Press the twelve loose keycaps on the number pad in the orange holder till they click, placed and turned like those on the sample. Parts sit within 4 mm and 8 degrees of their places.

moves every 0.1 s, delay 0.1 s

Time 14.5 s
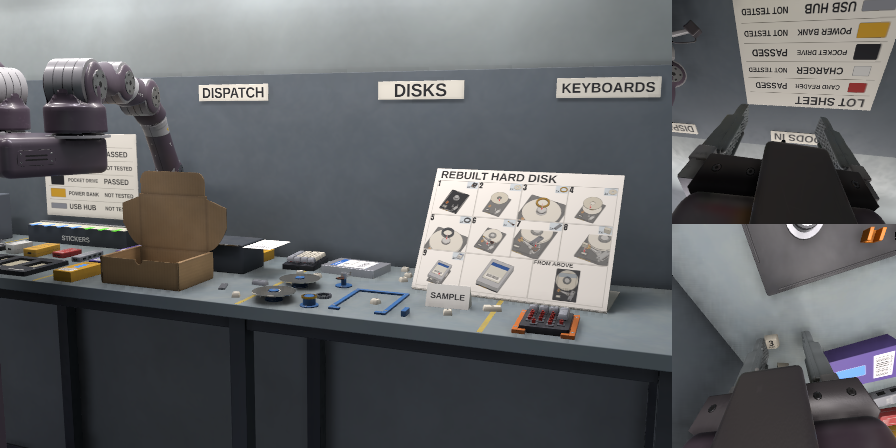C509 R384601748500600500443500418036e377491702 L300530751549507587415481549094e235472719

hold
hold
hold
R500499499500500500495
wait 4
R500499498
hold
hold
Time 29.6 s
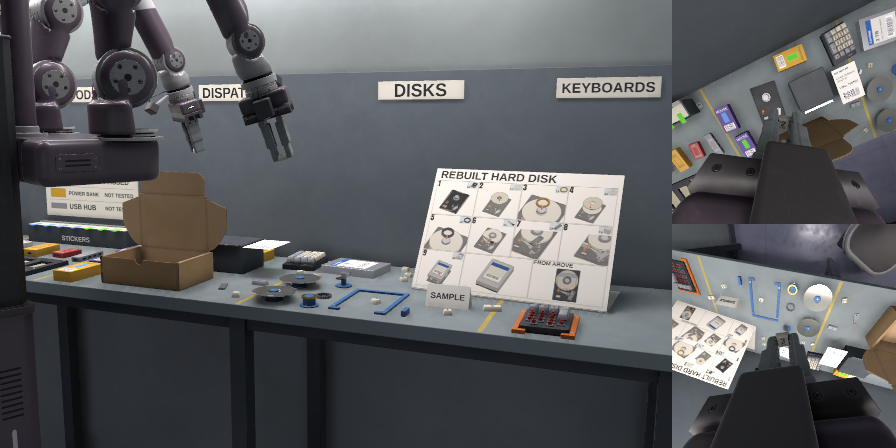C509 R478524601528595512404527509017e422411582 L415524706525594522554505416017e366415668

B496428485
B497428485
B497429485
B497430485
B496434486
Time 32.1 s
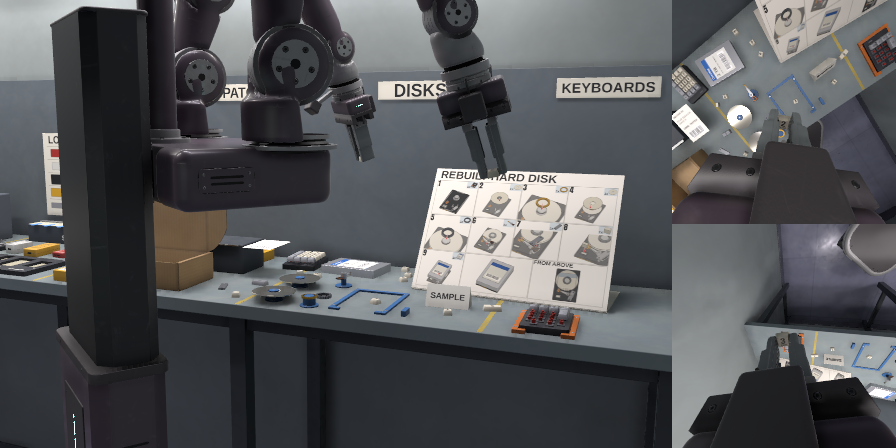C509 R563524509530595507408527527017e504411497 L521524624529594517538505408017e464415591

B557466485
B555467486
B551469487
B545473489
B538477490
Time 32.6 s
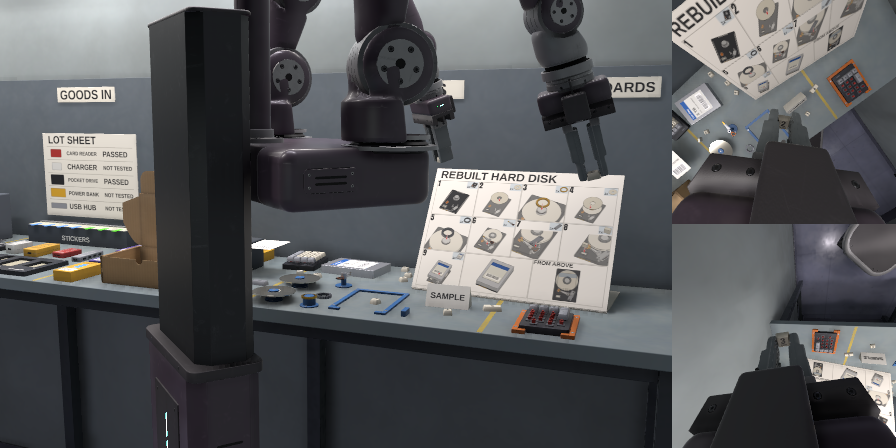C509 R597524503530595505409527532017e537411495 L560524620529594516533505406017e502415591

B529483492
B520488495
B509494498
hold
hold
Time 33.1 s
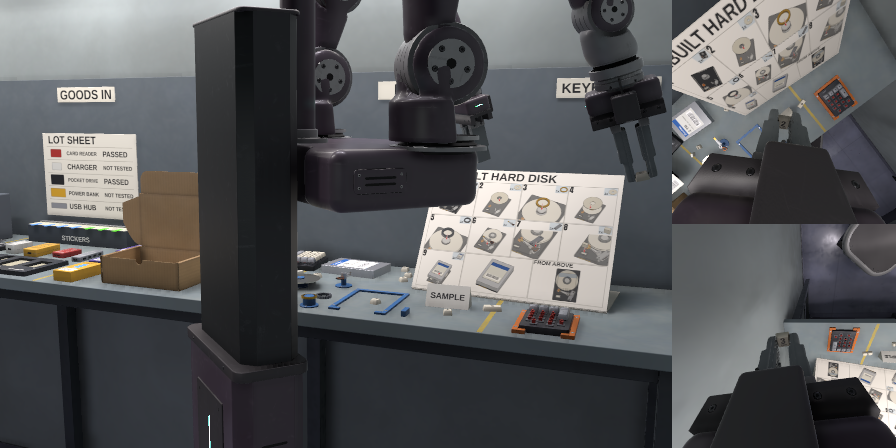C509 R609524500530595505410527533017e552411492 L575524618529594515531505405017e520415589

hold
hold
hold
hold
hold
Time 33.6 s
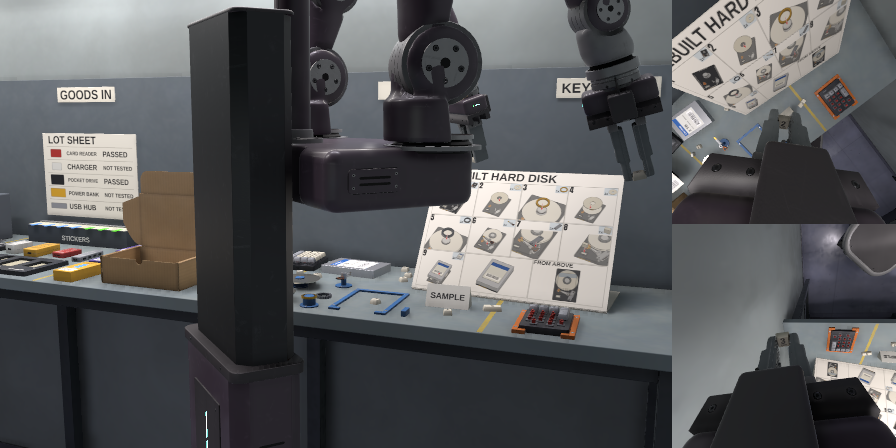C509 R609524500531595505410527533017e552411493 L575524618530594515531505405017e520415589

hold
R496507510500497500500
R495519521501494500500
R495537528502494500500
R496550531502493500500
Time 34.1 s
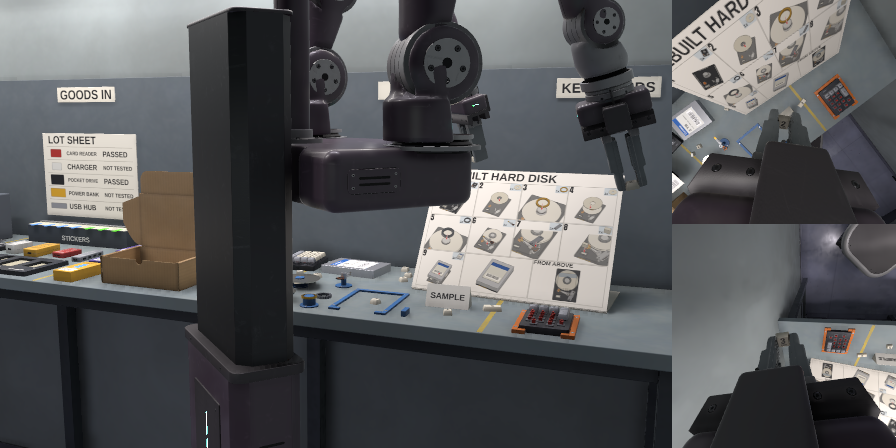C509 R608529505530595506408527529017e556412494 L574523618530594515531505405017e520415589

R495552529497477498500e545535526
R495546524491460496500e541533525
R495541518489456495500
R495536514490460495500
R495534513489456495500
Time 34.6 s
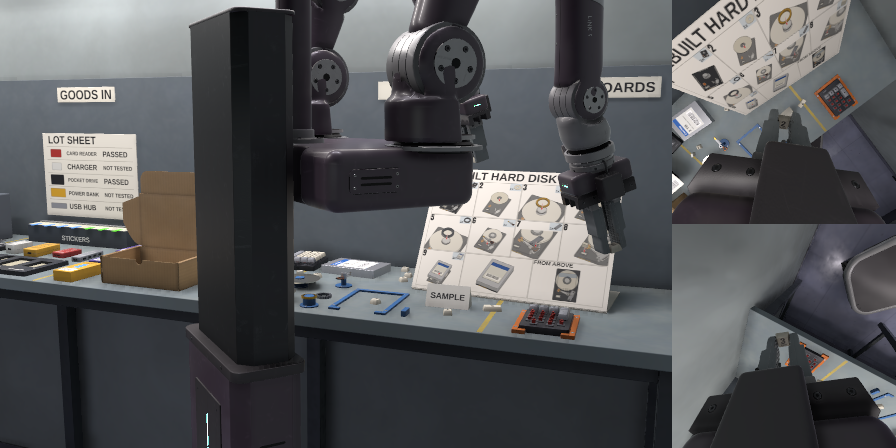C509 R606555517529595511409531474017e577429507 L575524618530594515531505405017e520415589

R496534514487452494500
R497534514488456494500
R497532515490461494500
R496531516489458494500
R495530518488452493500
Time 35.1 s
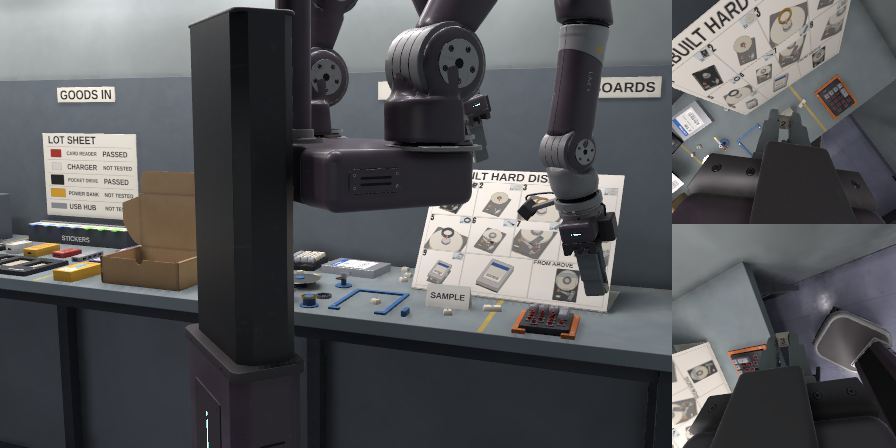C509 R605573525528595514459525412017e587446516 L575524618530594515531505405017e520415589

R495524524489452493500
R494516529490455493500
R492508534491456493500
R491502538491456494500
R491499542490456496500
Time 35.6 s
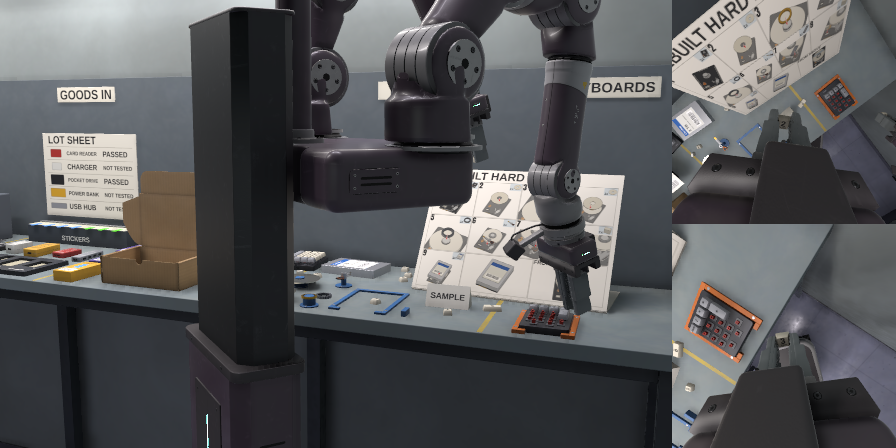C509 R602583540526595519543506410017e587458528 L575524618530594515531505405017e520415589

R492500544488458500500
R492505546485467509500
R492510546482477515500
R494515533485483512500
R495517519492486507500
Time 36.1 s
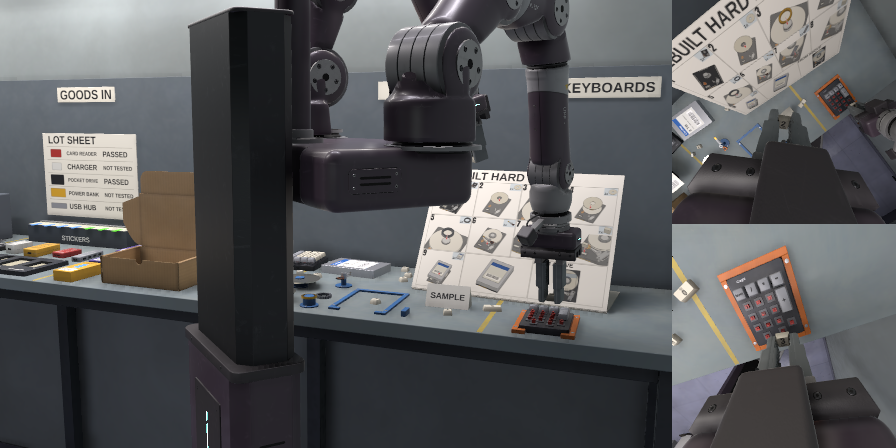C509 R598586564505600505587498451017e580461543 L575524618530594515531505405017e520415589

R497511506498492503500
R499503500
hold
hold
hold
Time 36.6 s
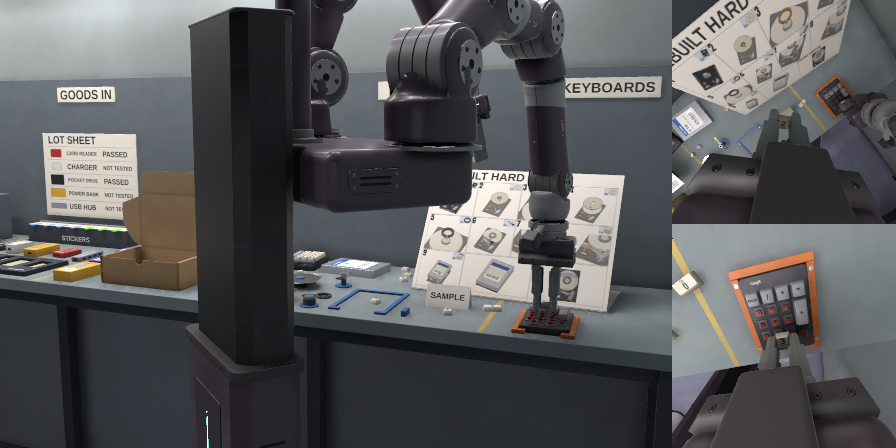C509 R597590567500600501592500460017e580467547 L574524618530594515531505405017e520415589

hold
R500500500
hold
R500499499
hold
hold
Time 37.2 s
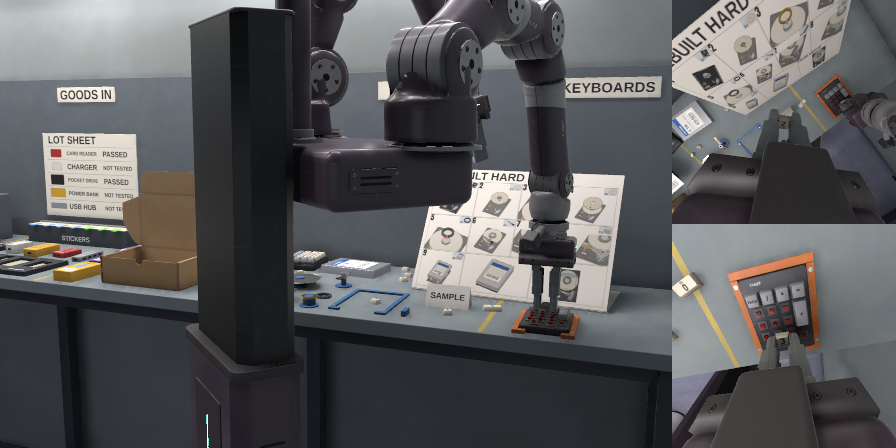C509 R598591567500600501592500460017e580468547 L574524618530594515531505405017e520415589

hold
R502500497500499500500
R504501495
R504502495500499500500
R503502496
R502501497500499499500
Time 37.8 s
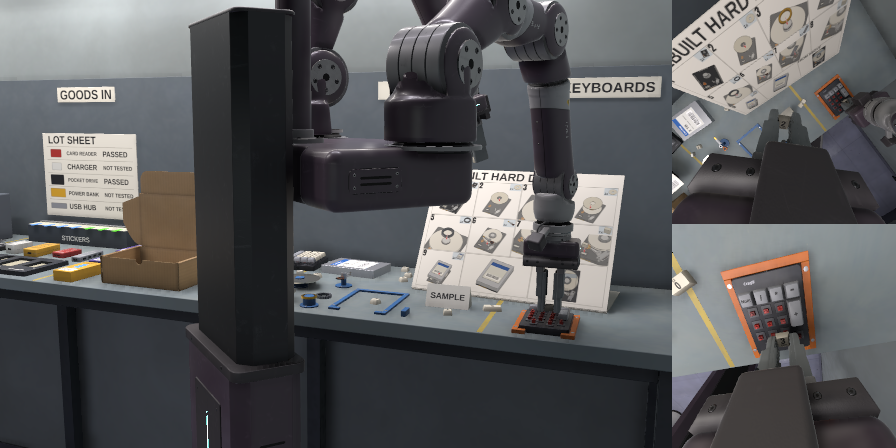C509 R599591565500600500592500461017e581468546 L575524618530594515531505405017e520415589

hold
hold
hold
hold
R500501499
R500502499
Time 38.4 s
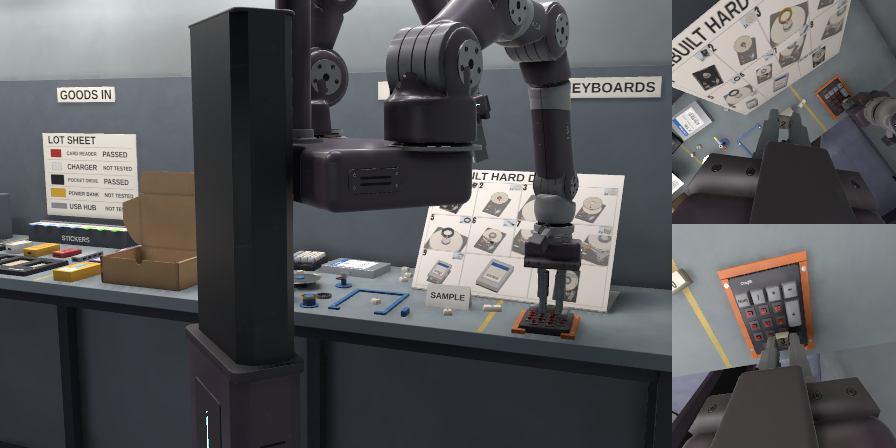C509 R600592565501600500592500462017e582469546 L574524618530594515531505405017e520415589

R499502499
R499503499
R499504499
R499504499
R499503499
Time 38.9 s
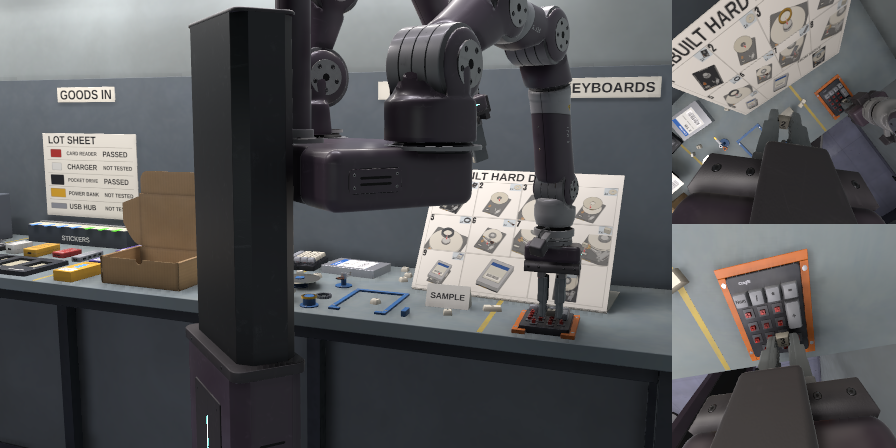C509 R600594565501600500592500462017e582470546 L574524618530594515531505405017e520415589

R500503500
R500504500
R500504499
R499505499500500501500
R500499499500500500500
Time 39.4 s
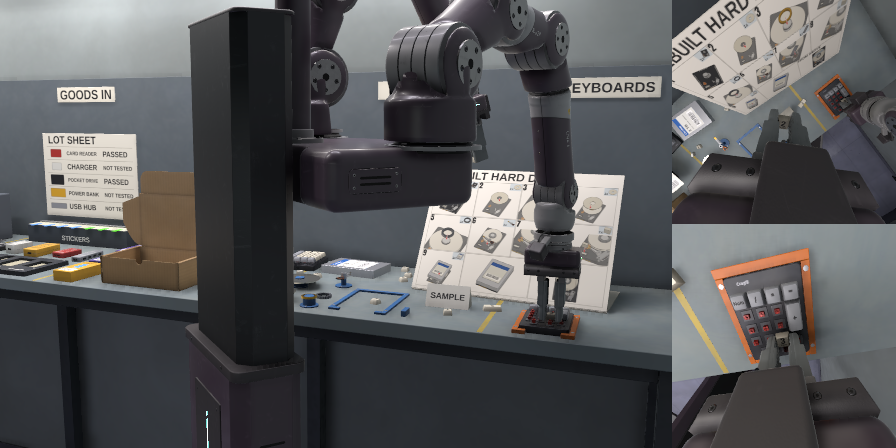C509 R600595565501600500592500462017e582472546 L574524618530594515531505405017e520415589

hold
hold
hold
hold
hold
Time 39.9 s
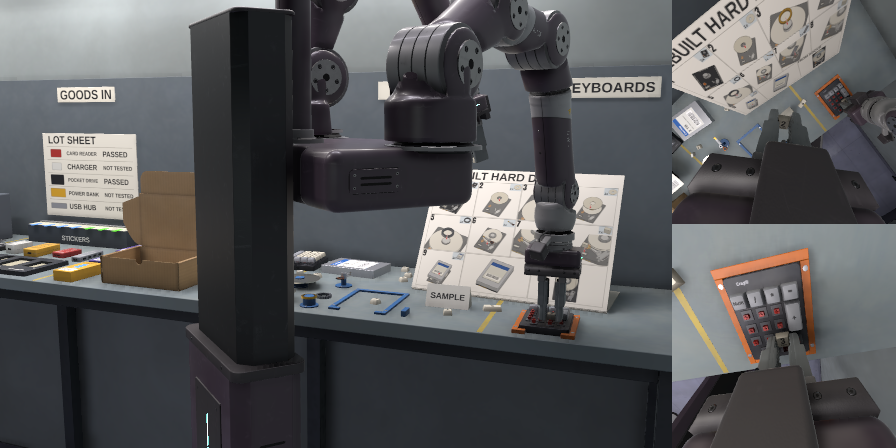C509 R600595565500600500592500462017e582472546 L575524618530594515531505405017e520415589

R499499500500500500510
R499500500500500500504
hold
hold
R499499499
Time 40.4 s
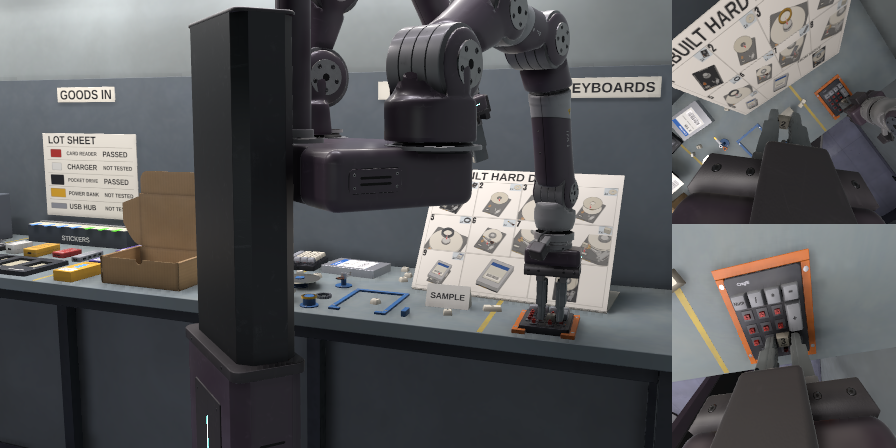C509 R600595565500600500592500462021e582472546 L575524618530594515531505405017e520415589

R499497499
R499494499
R499490499
R499490499
R500494499
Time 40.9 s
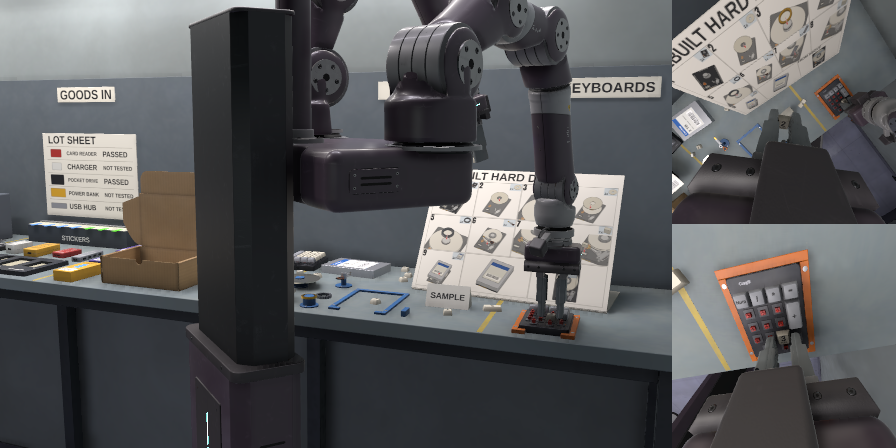C509 R600593565501600500592500462021e582470546 L575524618530594515531505405017e520415589

hold
R500499499
hold
R499499499500500500479
hold
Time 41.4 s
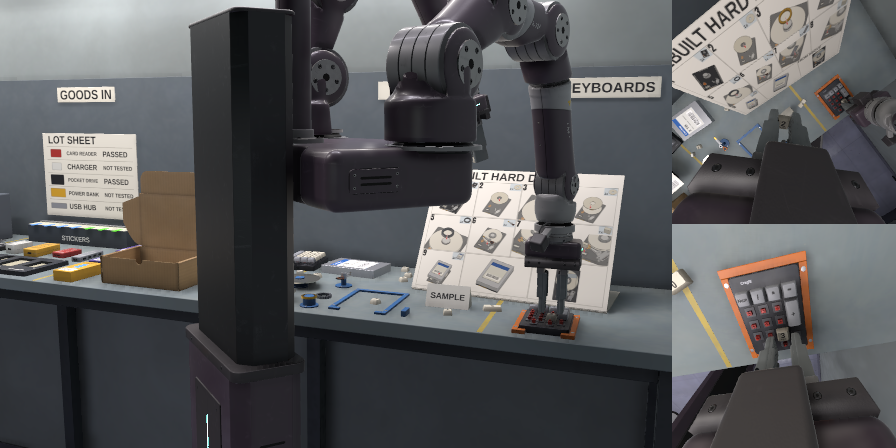C509 R600592565500600500592500462021e582468546 L575524618530594515531505405017e520415589

hold
hold
R499501499
R499504499
R500507499
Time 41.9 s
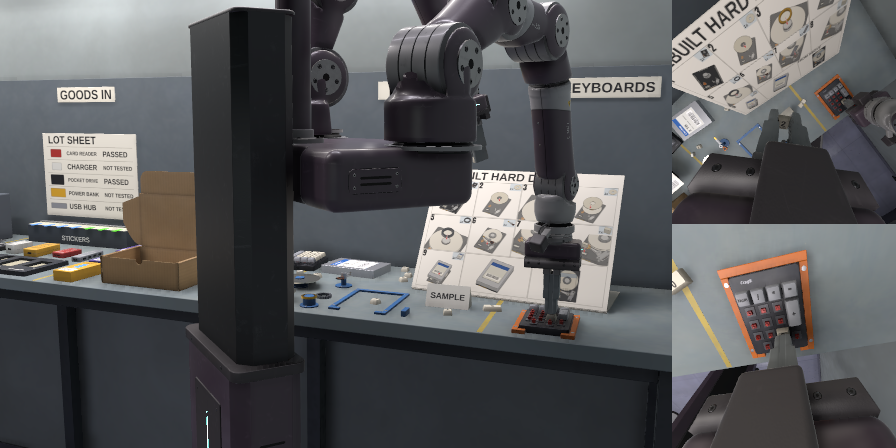C509 R600592565500600500592500462000e582469546 L574524618530594515531505405017e520415589

R500510499
R500510500
R499511499
R499513499
R499514499499500501500
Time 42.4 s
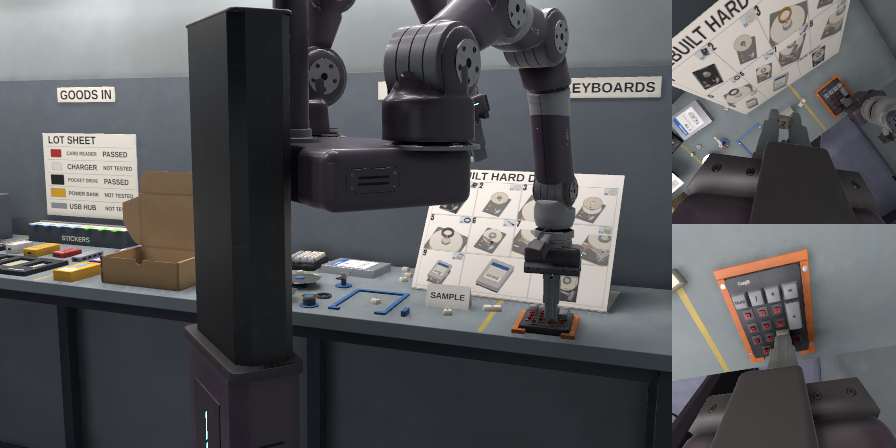C509 R600594565501600501592499462000e582471546 L574523618530594515531505405017e520415590

R500514499
hold
hold
hold
R500504499
R499492499500500500500 L503502500
